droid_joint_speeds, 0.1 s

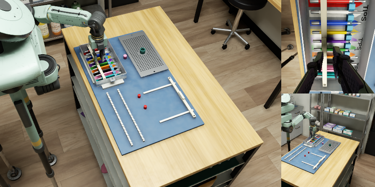R joints -92 104 68 130 -115 -98 48, 528 136 88, -1 1 -100, 100 0 -1, 21. Torso joints 618. Base. Camera 186 -983 1289, 30 54 -79, 91 -41 6

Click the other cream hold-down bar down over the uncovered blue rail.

[0.68, 0.28, 0.12, -0.36, -0.11, 0.10, -0.34, 0.82, -0.002, 0.000, 0.000, 0.00]
